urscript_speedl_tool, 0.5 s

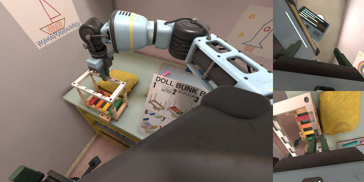R -149 363 395, 0 100 0, 44 0 90, 15. L -146 246 -9, 17 -98 10, -93 -13 35, 110. Base. Head -30 50. Camera 552, 0 76 64, 100 0 0

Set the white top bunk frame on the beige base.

speedl(in_tool([0.000, 0.000, 0.022, 0.00, 0.00, 0.00]), a=5) # right
rq_move(255) # right
speedl(in_tool([0.000, 0.000, 0.000, 0.00, 0.00, 0.00]), a=5) # left
rq_move(0) # left
set_base([0.000, 0.000, 0.000])
set_head([0.00, 0.00])
